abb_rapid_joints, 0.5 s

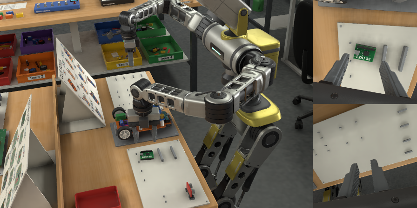R joints 125 74 -118 114 -79 92 49, 378 -342 151, 0 0 -100, -19 -98 0, 23. L joints 93 38 -95 95 -88 86 -47, 470 158 78, 0 0 -100, -97 26 0, 57. Torso joints 398. Base. Camera 769 1293 948, -25 -81 -53, -95 32 -5
T_ROB_R: MoveAbsJ [125.1,73.6,-117.7,113.6,-79.1,92.0,48.5], vmax, fine, tool0;
T_ROB_R: g_MoveTo 22.8;
T_ROB_L: MoveAbsJ [92.7,37.8,-95.2,95.2,-88.4,86.3,-47.5], vmax, fine, tool0;
T_ROB_L: g_MoveTo 56.6;
Set_torso [397.8];
Set_base [0.0,0.0,0.0];

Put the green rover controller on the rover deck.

T_ROB_R: MoveAbsJ [125.0,73.6,-117.7,113.6,-79.3,91.8,48.5], vmax, fine, tool0;
T_ROB_L: MoveAbsJ [88.5,38.7,-96.8,94.5,-91.8,82.2,-48.5], vmax, fine, tool0;
Set_torso [399.0];
Set_base [-0.1,-0.1,0.0];
